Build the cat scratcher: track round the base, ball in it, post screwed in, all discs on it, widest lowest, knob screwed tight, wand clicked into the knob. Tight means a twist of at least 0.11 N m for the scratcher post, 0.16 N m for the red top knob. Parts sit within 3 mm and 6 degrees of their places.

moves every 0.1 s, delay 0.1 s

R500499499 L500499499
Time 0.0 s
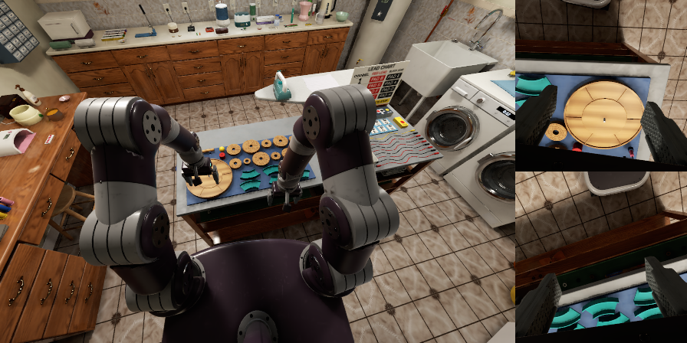C556 R524673330500600500400500492094e531549309 L445662348500600500400500491094e447550303 E495555

B500500502
B501499507
B501498515
B502498523
B502497531
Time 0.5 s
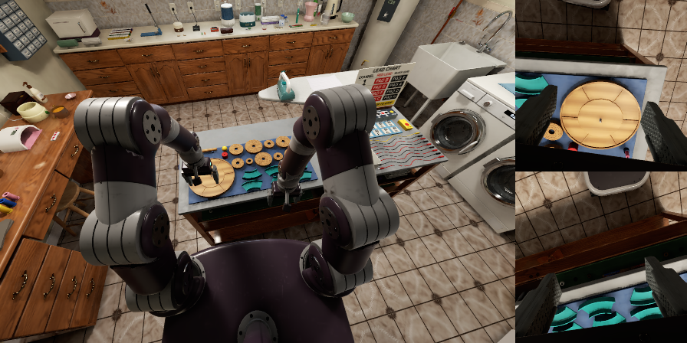C556 R524673330500600500400500492094e531549309 L445662348500600500400500491094e447550304 E495555

B503496538
B503495544
B504495551
B505494557
B505493562
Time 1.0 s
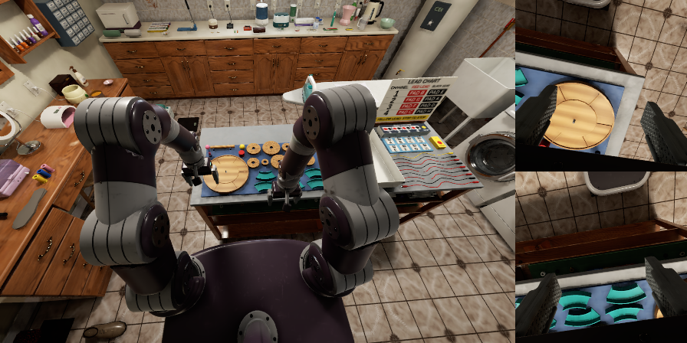C556 R524673331500600500400500492094e531549309 L445662348500600500400500491094e447550304 E495555

B505493567
B506493572
B506492576
B506492579
B507492581
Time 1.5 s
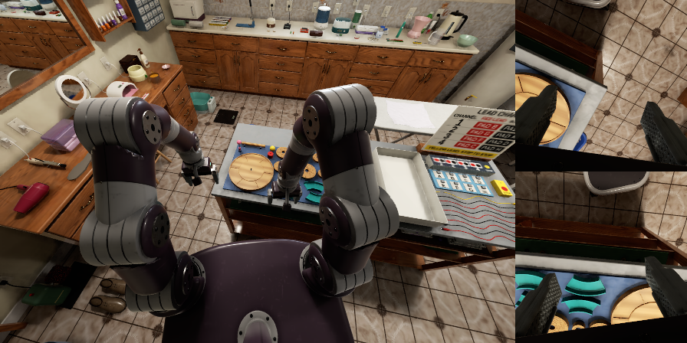C556 R524673330500600500400500492094e531549308 L445662348500600500400500491094e447550303 E495555

B507491583
B507491584
B507492584
B507492584
B506491582
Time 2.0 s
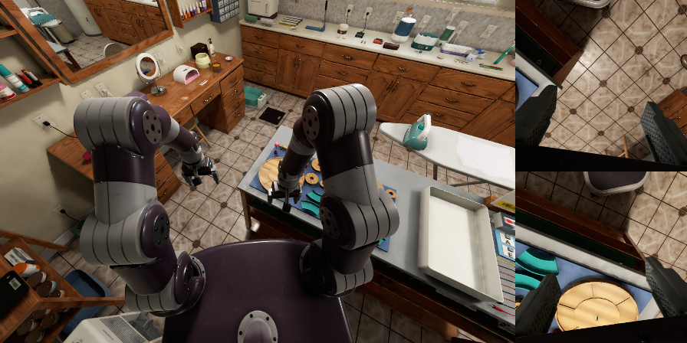C556 R524673330500600500400500492094e531549308 L445662348500600500400500491094e447550303 E495555

B506491581
B506492578
B506493575
B506493571
B506493567
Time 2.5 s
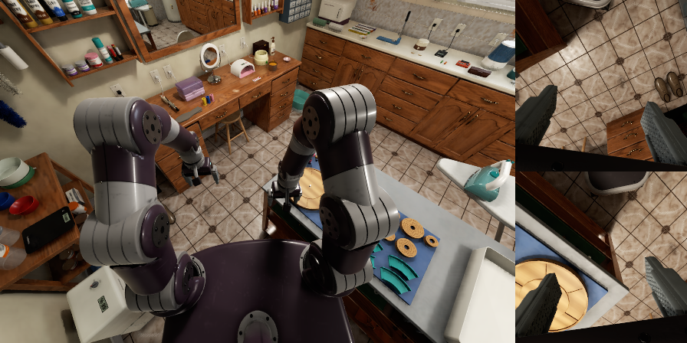C556 R524673330500600500400500492094e531549309 L445662348500600500400500491094e447550303 E495555

B505493562
B504494556
L501499498 B504495549
B504496543
B503496537
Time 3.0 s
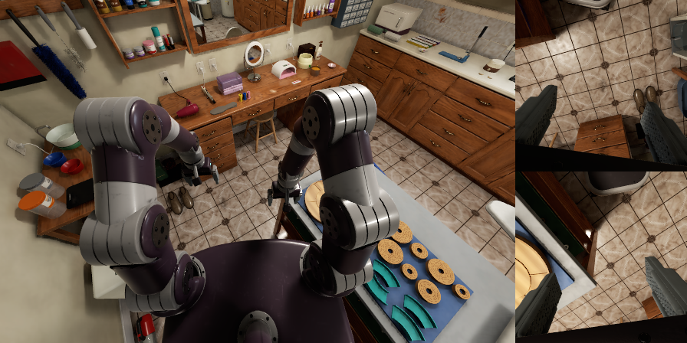C556 R524673330500600500400500492094e531549309 L445662348500600500400500491094e447550304 E495555

B502497529
B501498522
B501498514
B501499506
hold
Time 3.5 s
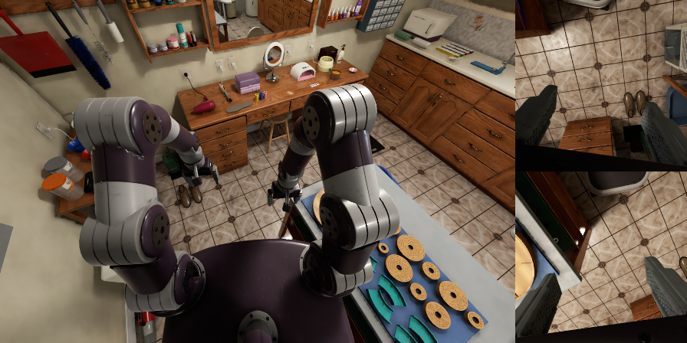C556 R524673330500600500400500492094e531549309 L445662348500600500400500491094e447550304 E495555

hold
hold
hold
hold
R500503499e500504500 L500503499e500504500
R500510499e500511500 L500510499e500511501
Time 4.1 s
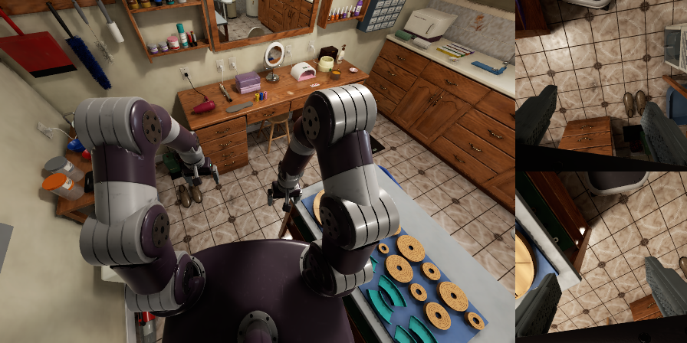C556 R524673330500600500400500492094e531549309 L445662348500600500400500491094e447550304 E495555

R500517499e500518501 L500517499e500518501
R500523499e499523503 L500523499e500522502
R501526499e499525505 L501526499e500524503
R501522499e500523502 L501522499e500522501
R500520499e500521500 L500520499e500521500
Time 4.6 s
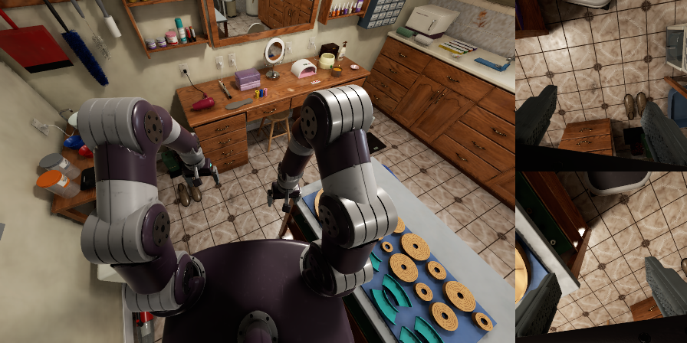C556 R524675330500600500400500492094e531551310 L445664347500600500400500491094e447552304 E495555

R500519498e500521499 L500519498e500521500
R500519499e500520499 L500519498e500521500
R500515499e501517496 L500514499e500518497
R500507499e502510496 L500507500e500511497
hold
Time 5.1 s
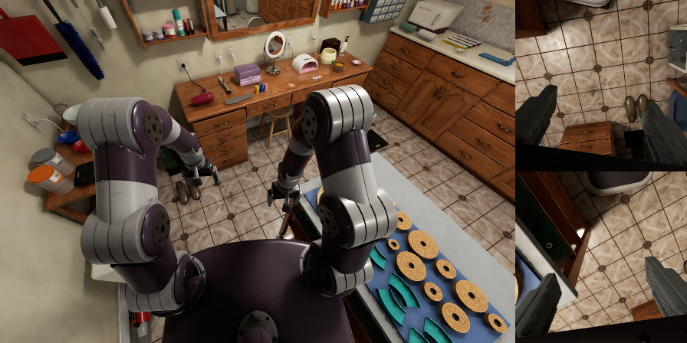C556 R524673330500600500400500492094e531549308 L445662347500600500400500491094e447550303 E495555

hold
hold
hold
hold
E488499
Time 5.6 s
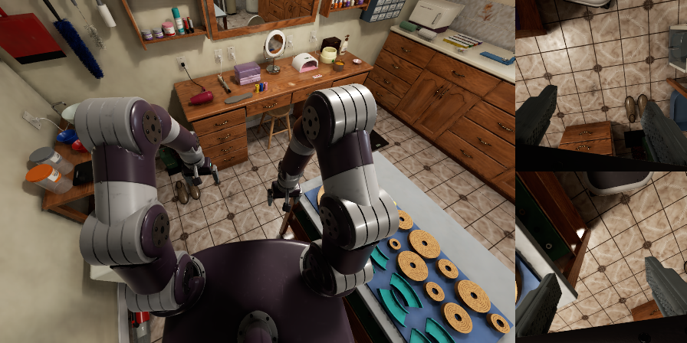C556 R524673330500600500400500492094e531549308 L445662348500600500400500491094e447550303 E495555

E464498
E431496
E398495
E373493
E358493
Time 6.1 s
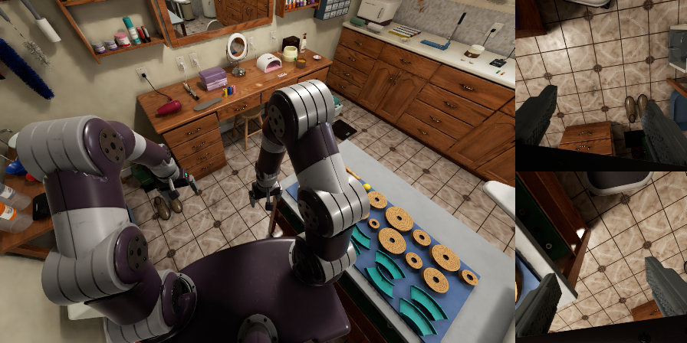C555 R493673333500600500407500462094e506549314 L413662326500600500408500461094e428550284 E477555

E356492
E367493
E389494
R501500500 E422496
hold
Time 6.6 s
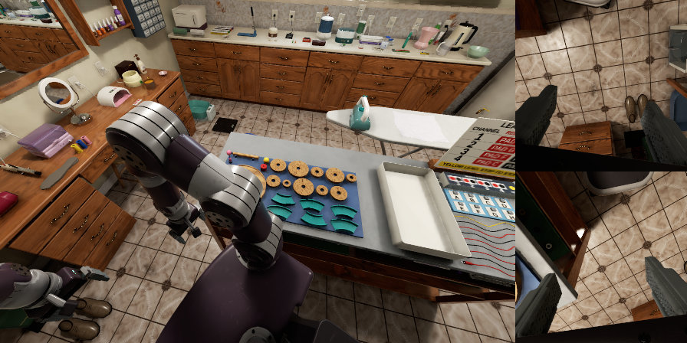C553 R426674302500600500458500409094e448550297 L372663242500600500459500409094e411551222 E435552

hold
hold
hold
hold
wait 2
R503501513
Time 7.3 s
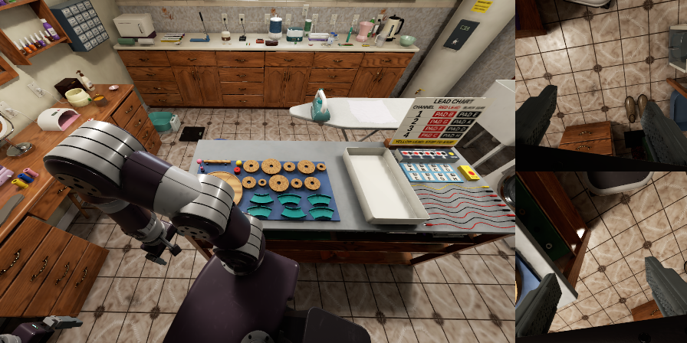C553 R422674297500600500464500407094e444550293 L371663233500600500465500406094e412551216 E431552

R506503529500501500497
R508506542500506500500
R510507549500511500497
R515508555501517500500
R521508559501520500497
